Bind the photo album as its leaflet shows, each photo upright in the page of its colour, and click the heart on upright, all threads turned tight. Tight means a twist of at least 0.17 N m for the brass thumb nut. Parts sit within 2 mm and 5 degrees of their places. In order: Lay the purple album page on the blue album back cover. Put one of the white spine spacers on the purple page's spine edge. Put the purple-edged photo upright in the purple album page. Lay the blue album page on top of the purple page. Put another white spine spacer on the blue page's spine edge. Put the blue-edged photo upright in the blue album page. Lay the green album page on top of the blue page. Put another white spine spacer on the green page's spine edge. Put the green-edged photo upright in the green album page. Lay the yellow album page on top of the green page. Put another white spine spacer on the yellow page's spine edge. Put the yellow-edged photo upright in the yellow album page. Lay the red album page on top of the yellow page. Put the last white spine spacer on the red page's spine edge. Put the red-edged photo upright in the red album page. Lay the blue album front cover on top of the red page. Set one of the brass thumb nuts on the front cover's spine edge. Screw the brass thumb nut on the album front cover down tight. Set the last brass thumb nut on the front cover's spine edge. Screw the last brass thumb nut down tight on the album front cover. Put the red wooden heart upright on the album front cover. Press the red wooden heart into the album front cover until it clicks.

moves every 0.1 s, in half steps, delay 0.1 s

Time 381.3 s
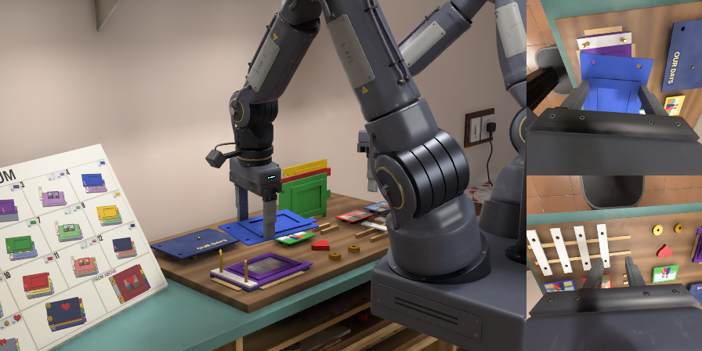C514 R564602623496599489429489430036e620488616 L495603567499600506442495582083e526486521

R513554504 L498516484490476499500
R504530499 L498508488494486501500
L501502494
R502502498
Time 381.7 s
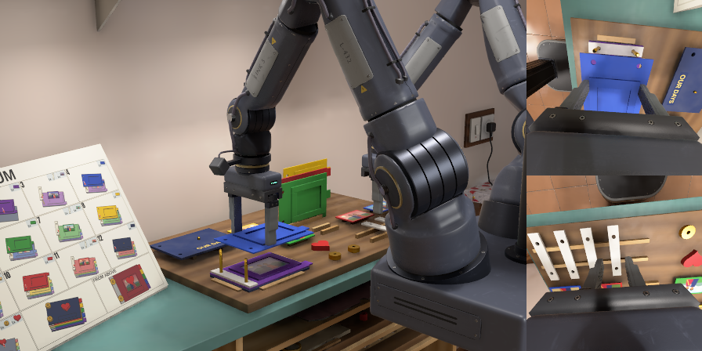C514 R566612624500600500428500431036e610489614 L495606564499600499430500572083e526487526

hold
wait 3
R500500498 L500500498
hold
hold
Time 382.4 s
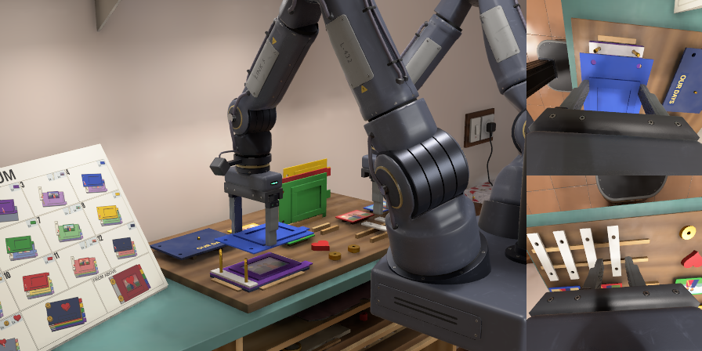C514 R566612624500600500428500430036e610489614 L495607564499600499431500572083e526487526

hold
hold
R500504498 L499500496
R500508498 L497502494
R500510500 L497502492
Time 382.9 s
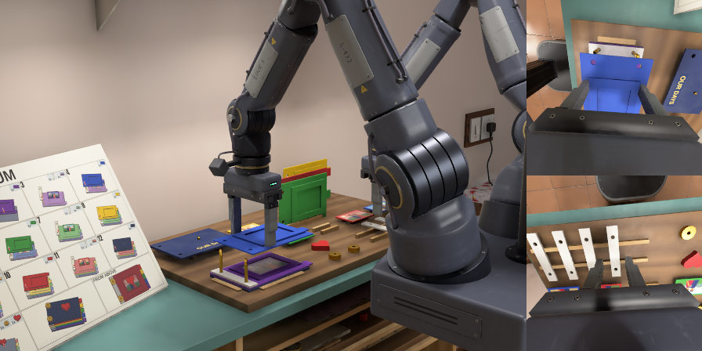C514 R566613624500600500428500430036e609490614 L494607563499600500431500572083e526487526

R502510500 L497502492
R502510498 L497502492
R502510498 L495504493
R502510498 L495504493
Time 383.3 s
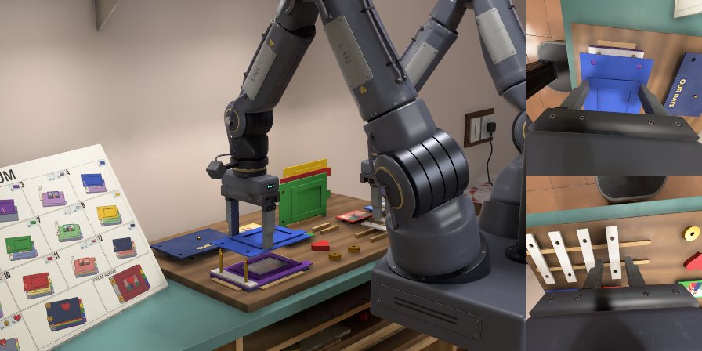C514 R566615624500600500428500430036e607491615 L493608562499600500431500572083e525487526

R502510500 L495504495
R502510500 L499506496
R502510500 L502508498
R502508498 L502510498
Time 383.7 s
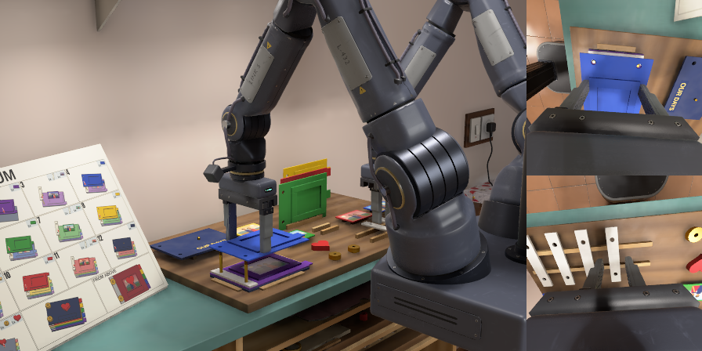C514 R566618624500600500428500430036e605492615 L492609561499600499431500572083e524488526

R502508498 L502510500
R502508500 L502510500
R502508500 L502510500
R500508500 L502510498
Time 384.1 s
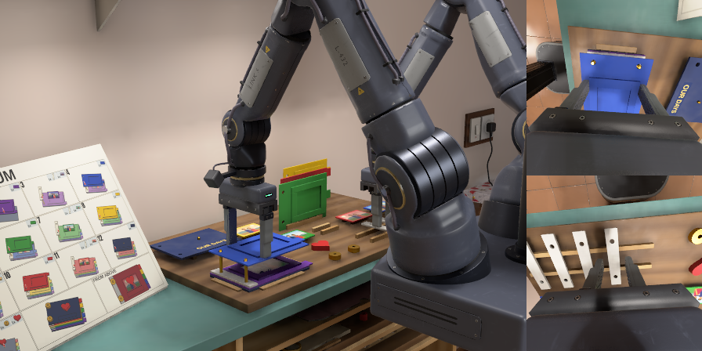C514 R566620624500600500428500430036e604493616 L492612561499600499431500572083e523489528

R500508498 L502510498
R502508500 L502510498
R502508500500500500464 L502510500
L502510500
